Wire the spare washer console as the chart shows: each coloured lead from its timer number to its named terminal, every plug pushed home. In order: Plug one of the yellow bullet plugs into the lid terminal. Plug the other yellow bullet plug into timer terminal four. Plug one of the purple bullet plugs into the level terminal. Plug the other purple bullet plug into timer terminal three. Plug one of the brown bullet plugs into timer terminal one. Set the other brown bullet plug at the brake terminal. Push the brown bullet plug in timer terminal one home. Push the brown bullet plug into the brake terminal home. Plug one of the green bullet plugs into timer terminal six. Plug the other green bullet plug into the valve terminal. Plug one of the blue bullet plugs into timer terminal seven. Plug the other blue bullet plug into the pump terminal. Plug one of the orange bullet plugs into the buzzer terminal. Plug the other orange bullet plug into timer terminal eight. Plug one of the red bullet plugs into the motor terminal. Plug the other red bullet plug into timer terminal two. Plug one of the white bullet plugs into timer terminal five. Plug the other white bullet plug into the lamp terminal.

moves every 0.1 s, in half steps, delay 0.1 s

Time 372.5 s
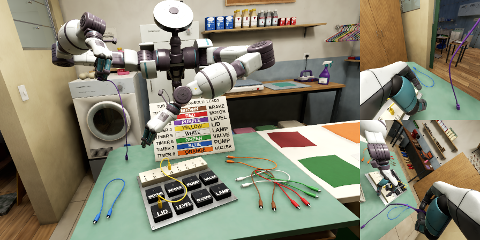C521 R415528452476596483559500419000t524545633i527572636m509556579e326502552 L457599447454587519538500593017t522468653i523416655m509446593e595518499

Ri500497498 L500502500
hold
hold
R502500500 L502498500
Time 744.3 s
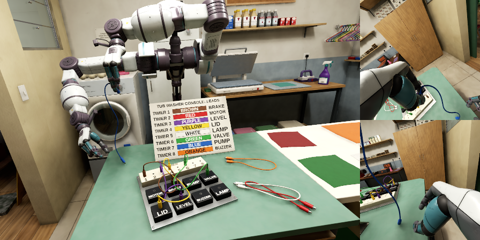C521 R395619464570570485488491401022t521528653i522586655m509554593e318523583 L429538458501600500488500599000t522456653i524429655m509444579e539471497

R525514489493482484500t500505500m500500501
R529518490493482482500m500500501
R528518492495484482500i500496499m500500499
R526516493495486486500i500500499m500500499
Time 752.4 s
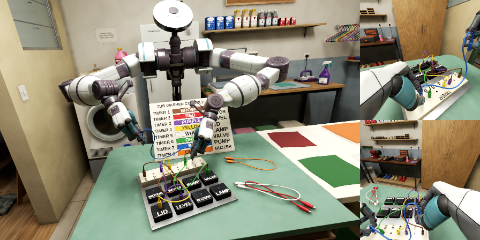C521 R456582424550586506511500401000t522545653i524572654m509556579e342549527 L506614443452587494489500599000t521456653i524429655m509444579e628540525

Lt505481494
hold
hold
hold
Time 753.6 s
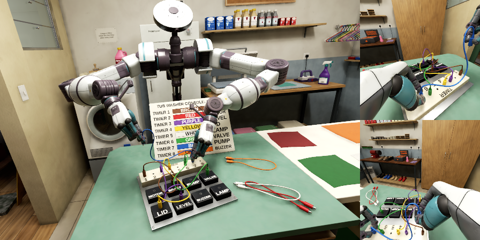C521 R456582424550586506511500401000t522545653i524572655m509556579e342549527 L506618443453588493489502599000t522456653i524429655m509444579e628543526

L500506500
hold
L500506500500500498500
Le498496496
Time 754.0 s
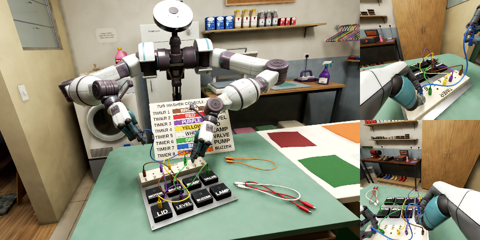C521 R456582424550586506511500401000t522545653i524572655m509556579e342549527 L506619443453588493489502599000t523456653i524429655m509444579e628543526

hold
hold
hold
hold
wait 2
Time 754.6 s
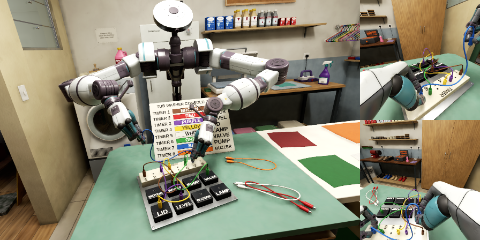C521 R456582424550586506511500401000t522545653i524572655m509556579e342549527 L506619443453588493489502599000t523456653i524429655m509444579e628542525

L500508500
L500510500
L500514500
L500516500t502481494i503519493
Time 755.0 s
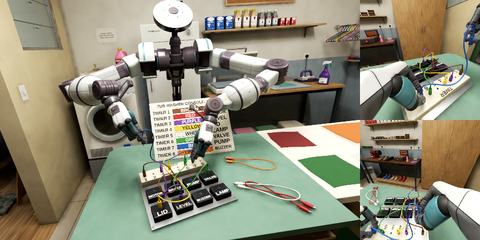C521 R456582424550586506511500401000t522545653i524572655m509556579e342549527 L506619443453588493489503599000t523456653i524429654m509444579e628543525

L500518500
L500520500
L500524500
L500524500
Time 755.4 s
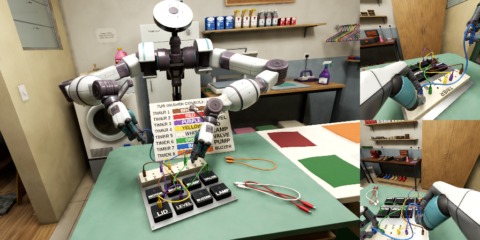C521 R456582424550586506511500401000t522545653i524572655m509556579e342549527 L506620444453588493489503599000t523456653i524429655m509444579e628544525

hold
hold
hold
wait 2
R514500493 L500508500t500489497i502512496
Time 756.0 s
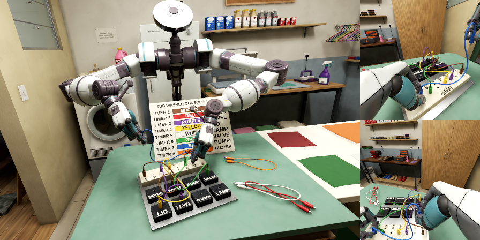C521 R456582424550586506511500401000t522545653i524572655m509556579e342549527 L506621443453588492489503599000t524456653i524429655m509444579e628544526

R533500490 L500502500500500500500t500498499i500502499
R563502483 L500502500t500501500i500500499
R591502477 Li500499500
R612506474500500502500 L502498500t500501500
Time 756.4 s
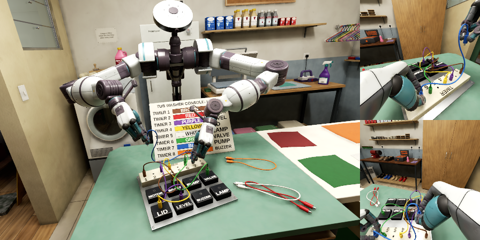C521 R462582422551586506511500401000t522545653i524572655m509556579e347552522 L506621444453588492489503599001t523457653i524428655m509444579e628545526

R618514474e584526428 L504492500i500499500e502488500
R614532474e584528436 L506480500t500504500i499497500e504482500
R605552478500502500500e581536450 L508468502t500508500i499492500m500499504e510478505
R583582482e568548470 L512454505t499507500i499492500m500501508e516470509
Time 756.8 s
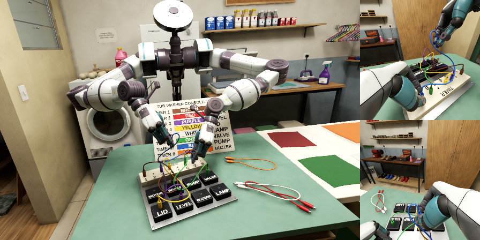C521 R487585416550586506511501401000t522545653i524572655m509556579e364558507 L507618443453588492489503599004t523459653i524426655m509444579e629542526

R559598487498502500500e551552489 L520432503m500501505e519456513
R530602496e528550505 L528414504t499501500m500501507e527442519
R510588501e511540513 L534402502500500500500t499500500m499501506e531434526
R498566502 L546400498m499500506e534434534
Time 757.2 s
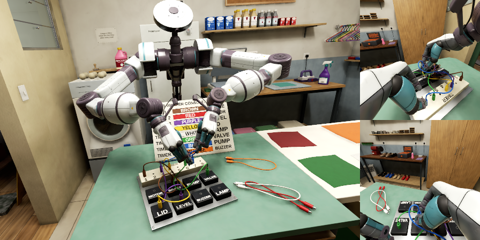C521 R501604413550587506511501401000t522545653i524572655m509556579e376568503 L511605444453588492489503599014t522466653i523418655m509445586e633534529

R498546502 L560408493502500500500e536438542
R500526500 L577428482m500500502e535448548
R500514500 L592450471502500502500e533462550
R500510500 L602480461504500502500e531478548
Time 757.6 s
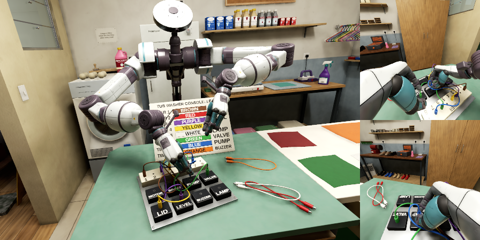C521 R500614413550586506511500401000t522545653i524572655m509556579e377572505 L524585442453588492488503599014t522466653i523418655m508446592e641521538

L602502459504500502500e526490541
L588524463502500502500e518502531
L568544472502500502500e511512519
L537548484e504516504
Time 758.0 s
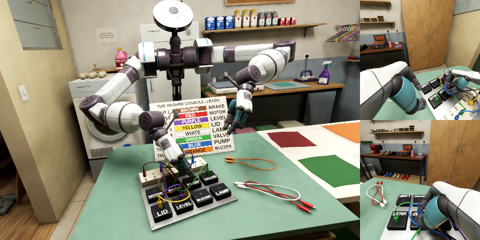C521 R501615413550586505510500401000t522545653i524572655m509556579e377572505 L545584434451587494488501599014t522466653i523418655m508446593e646518547

L512534493
L500518500
hold
hold
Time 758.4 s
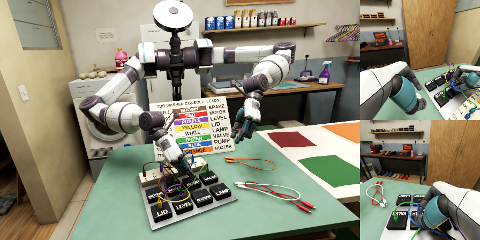C521 R501616413550586506510500401000t522545653i524572655m509556579e376573505 L549592432451587494489500599014t522466653i523418655m508446593e647521547

hold
hold
hold
R498506502500500494500
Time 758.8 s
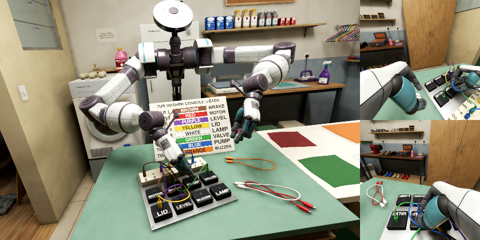C521 R501616413550586506510500401000t522545653i524572655m509556579e376573505 L549592432451587494488500599014t522466653i523418655m508446593e647521547

R498510504503500490500
R498512504t502519493
R498510502
R500514500
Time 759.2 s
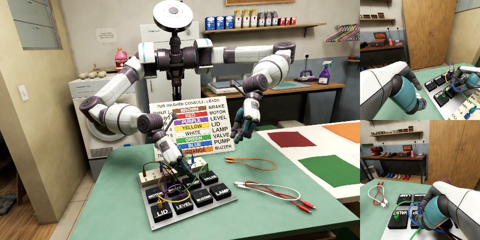C521 R500617414554584507510501401000t521545653i524572655m509556579e375574507 L549592432451587494488500599014t522466653i523418655m508446593e647521547

R500516500500500498500
hold
R498508502
hold
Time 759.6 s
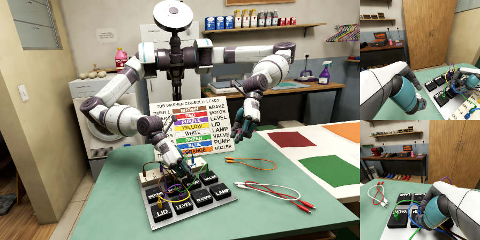C521 R500619414555584506510501401000t521545653i524572655m509556579e376575507 L549592432451587494488500599014t522466653i523418655m508446593e647521547

hold
R500508500
R500510500 L500500498
R500514502
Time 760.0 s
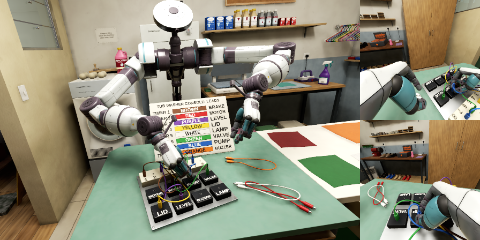C521 R500619413555584506510501401000t522545653i524572655m509556579e376575507 L549592432451587494488500599014t522466653i523418655m508446593e647521547

R500516502
R500518500
R500520500
R500522502
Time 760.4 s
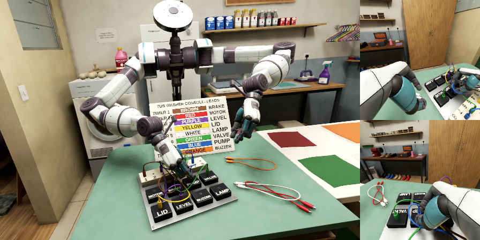C521 R500620413555583506510500401000t522545653i524572654m509556579e376576507 L549592432451587494488500599014t522466653i523418655m508446593e647521547

R500524502
R502522500
hold
R500520502
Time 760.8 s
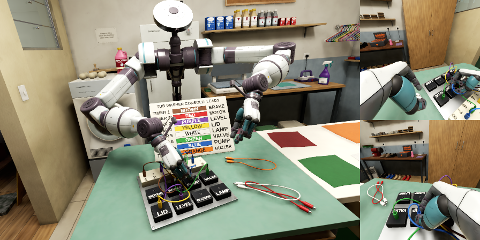C521 R500621413555583506510500401000t522545653i524572654m509556579e376577508 L549592432451587494488500599014t522466653i523418655m508446593e647521547

hold
hold
R500510500t501516494i503483494m500500501
R500502500502500500500t500506498i501494498m500501504
R500502500t499493500i499506500m500499507
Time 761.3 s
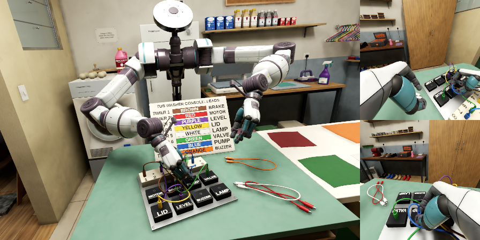C521 R500621413555583506510500401000t522545652i524572654m509556579e376577508 L549592432451587494488500599014t522466653i523418655m508446593e647521547

Rt499489501i498510501m500498511
R498498500t499489501i498511501m500499509
R498490500i499506500m500500506
R494480500t500496500
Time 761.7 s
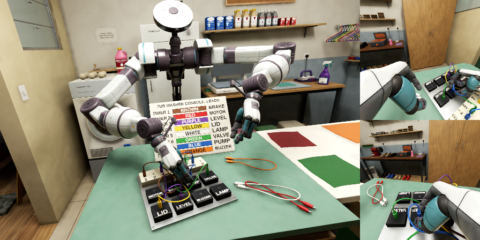C521 R500621413555583507510501401013t521535653i523582655m509554591e375576508 L549592432451587494488500599014t522466653i523418655m508446593e647521547

R490472499i500499500
R484454497e482470497
R478436497
R470414496t500501500
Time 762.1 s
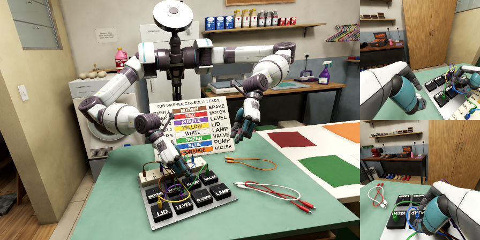C521 R497612413555583506510501401015t521532653i523582655m509555592e372571507 L549592432451587494488500599014t522466653i523418655m508446593e647520547

R464404498
R456398494500498502500e466446498
R450402493500498504500t500501500e466442500
R442418493500498506500e466448504
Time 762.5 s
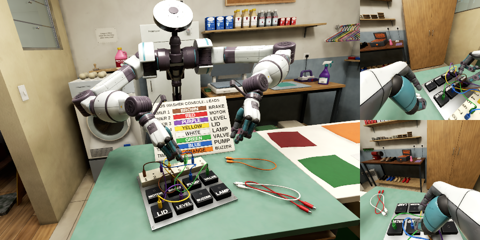C521 R489592412554584506511500401014t521533653i523582655m509555592e365560507 L549592432451587494488500599014t522466653i523418655m508446593e647521547

R438436493500498506500e467458510
R446466493500500506500e473472511
R464482494500500504500
R482500497
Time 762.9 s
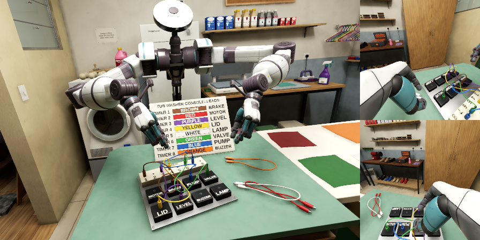C521 R477580411551586505511500401014t521534653i523582655m509555592e359553509 L549592432451587494488500599014t522466653i523418655m508446593e647521547

hold
hold
R500500500
hold
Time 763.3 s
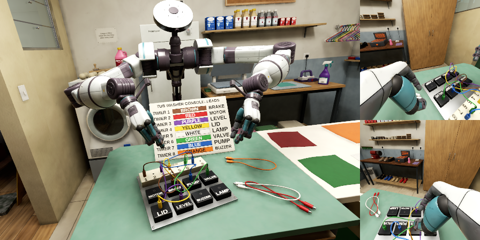C521 R476580410550586506511500401014t521534653i523582655m509555592e359553509 L549592432451587494488500599014t522466653i523418655m508446593e647521547

Lt499505501i499493501
Lt499519503i498479503
Lt500534501i499467501
Lt501537499i500467498
Lt500530496i500474495
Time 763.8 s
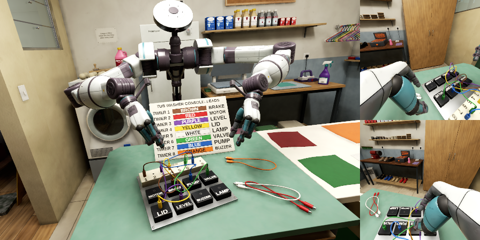C521 R475580410550586506511500401014t521534653i523582655m509555592e359553509 L549592432451587494488500599043t521484656i521397658m508446593e647521547

hold
Lt500507498
hold
hold
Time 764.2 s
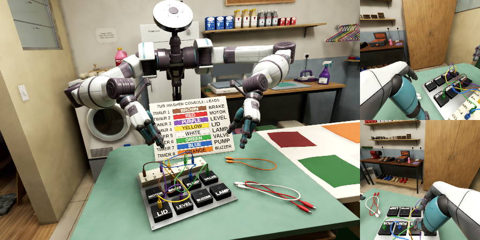C521 R475580410550586506511500401014t521534653i523582655m509555592e359553509 L549592432451587494488500599085t521513652i521371653m508446593e647521547

L502504506500502498500t500494501i500509502
L501506512500504494500t500490501i500513502
L501506510500504494500t500488501i500514501
L502506508500504494500t500489500i500511500
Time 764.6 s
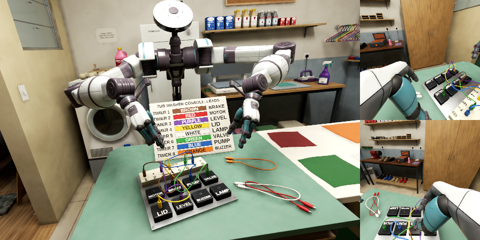C521 R475580410550586506511500401014t521534653i523582655m509555592e359553509 L549593434453588495490500600072t522506653i521382655m508446593e647521547

L504512508500506492500t500489500i500510500
L504514508501508490500t500489500i500510498
L503518512501510488500t500490499i501511492
L505522516501512484500t501490494i502510487
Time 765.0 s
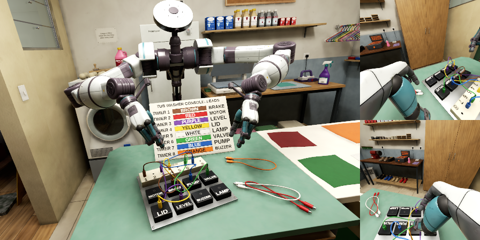C521 R475580410550586506511500401014t521534653i523582655m509555592e359553509 L550596436458591497495501600051t522492653i522396653m508446593e647520547

L505524516501514482500t502489486i503509484
L505524516501514482500t502489482i502508489
L505528518499514482500i501503494
L505532520499514482500t500495493i500503498e498496496
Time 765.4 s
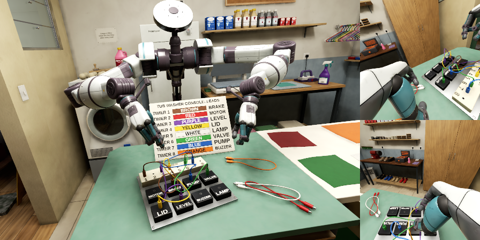C521 R475580410550586506511500401014t521534653i523582655m509555592e359553509 L552602440472596501507501600029t524476635i525409635m508446593e646520547

L507536522499516482500t500496498i500503500e496496494
L507536520497516480500e496498494
L507538522497516480500i500502500
L505538522499516480500t500498500
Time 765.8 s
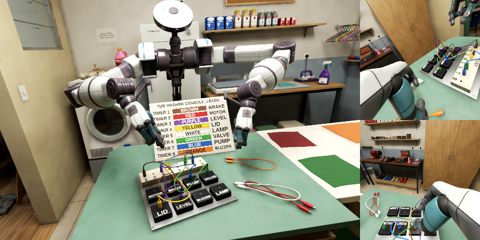C521 R475580410550586506511500401014t521534653i523582655m509555592e359553509 L554610445486599502519501598024t524473633i525412635m508446593e646519546

L503538518499512484500t500498499i500502499
L503536512499508490500t500499500i500501500
L503538510498508492500i500501500
L504536508496508492500i500499500
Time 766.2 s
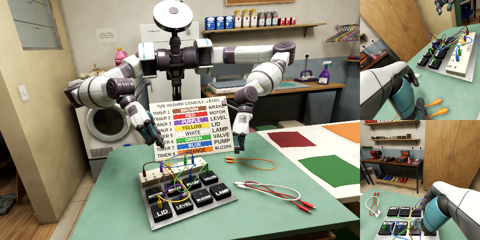C521 R475580410550586506511500401014t521534653i523582655m509555592e359553509 L555617448495600501526500597021t524471633i525413635m508446593e645521545

L504534508496506492500
L502530508498504494500e494506494
L500524504
L500518500
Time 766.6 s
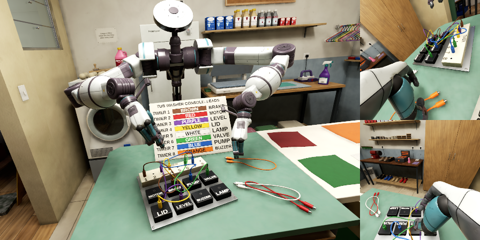C521 R476580410550586506511500401014t521534653i523582655m509555592e359553509 L556624449500600500530500595022t524471633i525413635m508446593e645524544

L500520502
L500514500500502500500
L500510500
L500508500
